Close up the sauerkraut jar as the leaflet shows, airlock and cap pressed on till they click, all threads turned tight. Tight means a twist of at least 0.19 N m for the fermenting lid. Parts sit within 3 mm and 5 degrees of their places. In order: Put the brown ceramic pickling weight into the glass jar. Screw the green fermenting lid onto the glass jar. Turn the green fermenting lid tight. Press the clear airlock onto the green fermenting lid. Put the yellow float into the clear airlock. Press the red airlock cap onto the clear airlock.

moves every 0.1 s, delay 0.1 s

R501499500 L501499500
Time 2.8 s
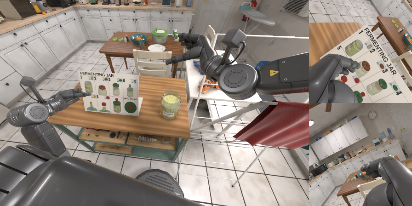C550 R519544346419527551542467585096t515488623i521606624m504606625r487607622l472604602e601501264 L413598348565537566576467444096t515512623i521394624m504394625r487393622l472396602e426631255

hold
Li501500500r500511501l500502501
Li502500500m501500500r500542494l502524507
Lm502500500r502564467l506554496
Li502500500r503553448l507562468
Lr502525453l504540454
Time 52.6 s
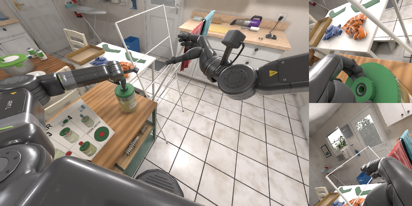C550 R519544346419527551542467585096t515488623i521606624m504606625r487607622l472604602e601501264 L451625387500600499518499402042t516481624i524425625m506424625r491460560l479461554e397565314

L501500497500548500500t501470491r499499498l500499498
L501500497500544500500
L501500497500540499500
L500500498500537499500r500499499l500499499
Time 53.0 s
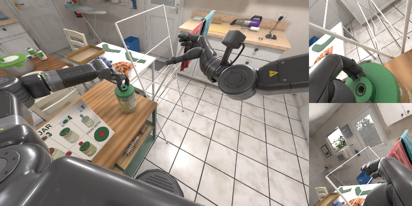C550 R519545346419527551542467585096t515488623i521606624m504606625r487607622l472604602e602501264 L451625386499600499456499410042t515481624i524425625m505424625r490459558l479460552e389562307

L500500498500537499500
L500499498500538500500
L500499498499539499500r500499499l500499499
L500499499499538499500e518515514
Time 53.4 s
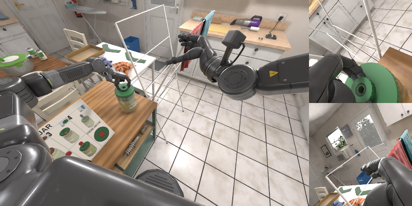C550 R519545346419527551542467585096t515488623i521606624m504606625r487607622l472604602e601501264 L451625386499600499417499444042t514481624i524425625m505424625r490458557l478459551e390563309

L500499498500535499500t502471492i498514497m500515496
L501498498501525500500t501486498i499507499m500507499
L501497498500513500500t499500500i500499500m500500501r500501501l500501501
L501495499t500501500m500499500
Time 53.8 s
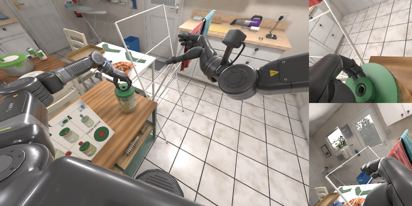C550 R519544346419527551542467585096t515488623i521606624m504606625r487607622l472604602e601501263 L451625386500600499402500482043t515482624i524425625m505424625r490458556l478458551e397567314

L501494499t500501500i500498500m500498500
L501495499501495501500t500501500i500498500m500498499
L501496499501487501500t500502500i500497500m500497500
L500498498500476501500t501506500i500494500m501495500r500500503l501500501
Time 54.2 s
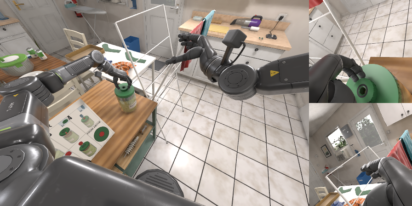C550 R519544346419527551542467585096t515488623i521606624m504606625r487607622l472604602e601501263 L451624386500600499402500479048t514485625i524423625m505421625r490459557l478459552e398567314

L501499498500466500500t501506499i500496500m501497500r500501504l501503503
L501499499500460500500t501504500i500497500l501502505
L502498499501459500500t500501500r500501506l500500504
L502498499501461500500t500499500l500500503
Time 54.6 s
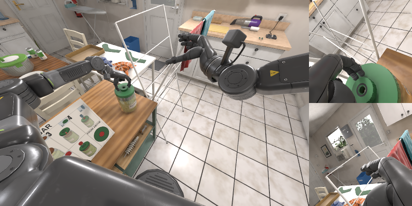C550 R519544346419527551542467585096t515488623i521606624m504606625r487607622l472604602e601501263 L451624386500600499422499437058t515490624i524418625m506418625r490460561l479461555e391565309

L502499499500462500500r500499503
L502498500500460500500r500500502l501501502
L501498500500458500500r500500501
L501498500500454500500l500500502
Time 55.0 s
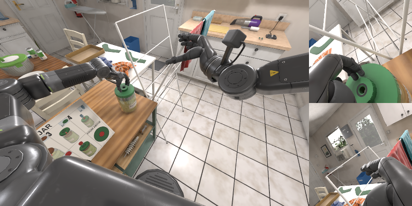C550 R519544346419527551542467585096t515488623i521606624m504606625r487607622l472604602e601501264 L451624386500600499466499406057t515489624i524418625m506418625r490460565l479461558e389563307

L501499500500451501500
L502499500500449501500e526507523
L501499500500448501500
L500498500500448501500
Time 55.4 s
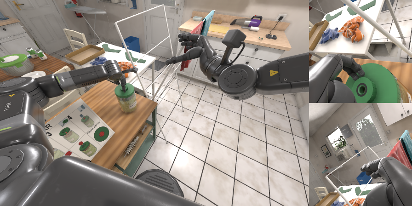C550 R519544346419527551542467585096t515488623i521606624m504606625r487607622l472604602e601501264 L451624386501600499532499405057t515489624i524418625m506418625r490460566l478461559e395566313

L500499499500450502500
L500499499499457502500
L500499498499467501500t500497500i500503500m500503500e529505516
L500501498499481500500t500491500i500508500m500508500
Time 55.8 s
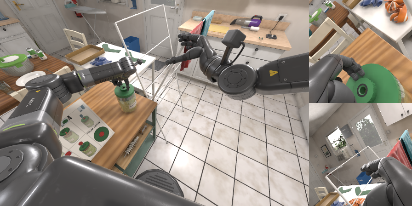C550 R519544346419527551542467585096t515488623i521606624m504606625r487607622l472604602e601501263 L451624387500600500582500442056t515489624i524418625m506418625r490460566l478461559e409570321

L501503498t500497500i500501500m500501500
L500505498500499501500t500487499i499506500m500506499r500499499l501499499
L501507498500502501500t501479496i499509498m500510497r500500497l501500497
L501504499500511500500t502470492i498515497m500515496l501500497
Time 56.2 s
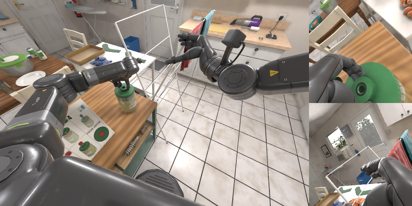C550 R519544346419527551542467585096t515488623i521606624m504606625r487607622l472604602e601500263 L451625387500600500588500452044t515482624i524423625m506422625r490460565l479461559e413571323

L501503499499522500500r500500497l501500497
L501502498499536500500t503471492i499516497m500516496r500500497l501500497
L500502498500546499500e464490479
L500502498500551499500r500500497l500500498
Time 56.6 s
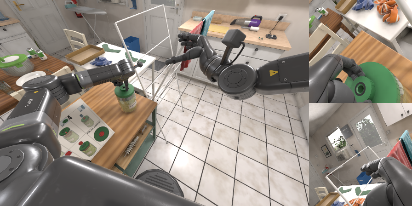C550 R519544346419527551542467585096t515488623i521606624m504606625r487607622l472604602e601501264 L451626387499600499566500425041t515480624i524425625m506423625r491460561l480461555e407570321

L501502497500552499500t503470491i498514497r499500497l500500498
L501502497500553500500
L501502497500553499500
L501502497500548499500r500499498l500499499e483489485
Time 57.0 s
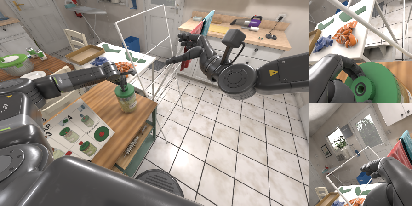C550 R519544346419527551542467585096t515488623i521606624m504606625r487607622l472604602e601501264 L451626387500600499501499400041t516480624i523425625m506424625r490460558l479461553e394566311

L501502498500543499500
L501501498500540500500
L501501498500539499500t502470491r500499499l500499499
L501501498500538499500
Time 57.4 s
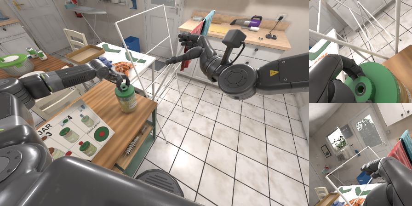C550 R519544346419527551542467585096t515488623i521606624m504606625r487607622l472604602e602501264 L451626386499600499445499416041t516480624i523425625m506424625r490459557l479460552e389563307

L501501498500539499500
L501501497500542500500t499470491r500498499l500499499
L501501497500542499500
L502501497500534499500t495470491i500516497l500499500
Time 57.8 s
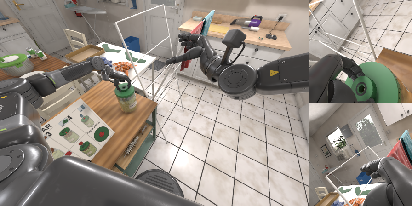C550 R519544346419527551542467585096t515488623i521606624m504606625r487607622l472604602e602501263 L450626386499600499410499456041t520480624i522424625m505425625r490458556l478459551e392565310

L501500497500525499500
L501500497500514500500t490471491
L501500497500507500500t487471491
hold
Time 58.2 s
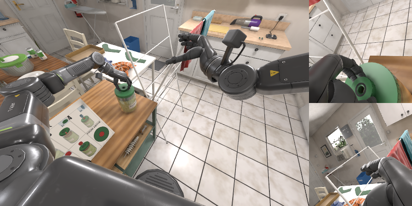C550 R519544346419527551542467585096t515488623i521606624m504606625r487607622l472604602e601501263 L450626386500600499402500481039t524479624i524426625m504425625r490457556l478458551e398568314

Lt486471490i499513497
Lt492474493i499512498m501512497
Lt494488498i499505499m501506499
L501498498t500501500i499500500m501500500
L501497498i500499500m501499500
L501496498t500502500i500498500m501499500
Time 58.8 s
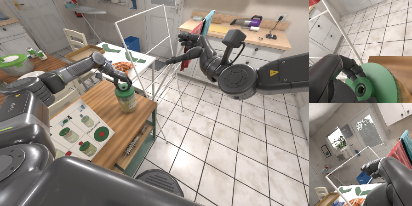C550 R519544346419527551542467585096t515488623i521606624m504606625r487607622l472604602e601501263 L451626386500600499402500482041t525480624i524425625m504424625r490457556l478458551e398568314

L500494499t499502500i500498500m500498500
L500493499t499503500i500496500m500497500
L500489499t495510500i500492500m501491500r500502504l501502502
L501484498t493503500i500499500m502498500r500501504l500501503
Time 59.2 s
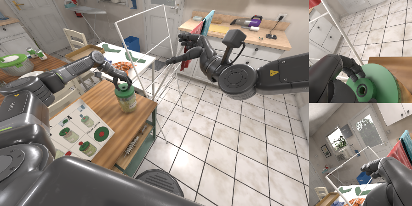C550 R519544346419527551542467585096t515488623i521606624m504606625r487607622l472604602e601501263 L451624386500600499401500483047t524483624i524422625m504421625r490457556l478458551e398567314

L495480499501496500500t493502500i500499500r500502507l501502506
L486479499501491501500t495499500l500501503
L475482499502486501500t497499500r499500504
L468485499502482502500r500500502l500500502
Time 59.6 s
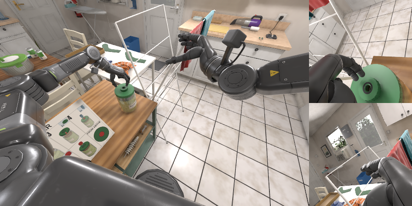C550 R519544346419527551542467585096t515488623i521606624m504606625r487607622l472604602e601501263 L447617386499600500403499476053t516487624i524420625m506419625r490460563l478460556e395565312

L464488499502480502500r500500502
L465488500503479502500
L465489500503479502500r500500502l500500502
L465489499503479502500
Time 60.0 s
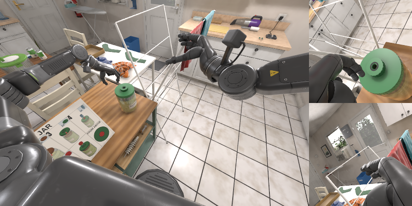C550 R519544346419527551542467585096t515488623i521606624m504606625r487607622l472604602e602501263 L433612386496600503414498450052t515487624i524420625m506419625r490459565l478460558e387561304

L465489498502480502500
L466490497503480502500l501501501
L466492496503479502500
L467494494503479502500
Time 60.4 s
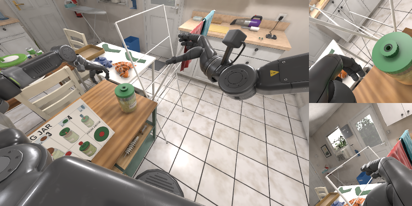C550 R519544346419527551542467585096t515488623i521606624m504606625r487607622l472604602e602501263 L418609386493600505431499427052t515487624i524420625m506419625r490459566l479461560e380558296

L467496493502480502500
L469497491502480502500
L472499491501479503500
L476500491501479504500
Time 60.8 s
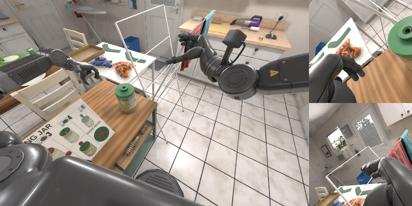C550 R519544346419527551542467585096t515488623i521606624m504606625r487607622l472604602e602501264 L405608384489599505455500411052t515487624i524420625m506419625r490459566l479461560e375555288

L479501490500480504500
L480501490499480503500
L480502489499479503500
L480503489499479503500
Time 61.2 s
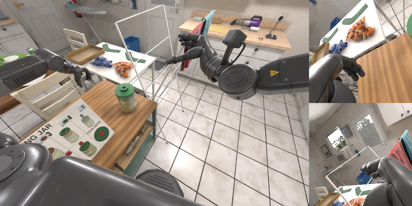C550 R519544346419527551542467585096t515488623i521606624m504606625r487607622l472604602e602501264 L395609380483599501482498402052t515487624i524420625m506419625r490459566l479461560e373553283

L480504488499479504500
L481505487499479504500
L482506486500480504500
L482506485500480503500
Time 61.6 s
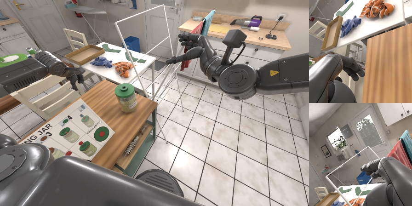C550 R519544346419527551542467585096t515488623i521606624m504606625r487607622l472604602e602501264 L387611375479598494512496401052t515487624i524420625m506419625r490459566l479461560e373553281

L481507485499479503500
L482508484499479503500
L483508485499480504500
L483508484499479504500
